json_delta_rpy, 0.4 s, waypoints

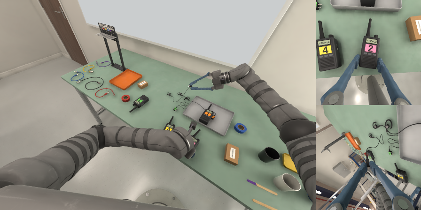R 688 -134 167, 12 87 -48, -52 -36 -77, 8. L 352 -103 34, 32 -27 -91, -65 -76 0, 54. Camera 98 9 625, 67 8 -74, 11 -99 0

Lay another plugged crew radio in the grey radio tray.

{"right": {"position": {"x": -0.3, "y": 2.0, "z": 1.1}, "grip": 0.00}, "left": {"position": {"x": 56.6, "y": 18.6, "z": 85.8}, "rotation": {"roll": -1.3, "pitch": 2.4, "yaw": 3.0}, "grip": 0.35}}
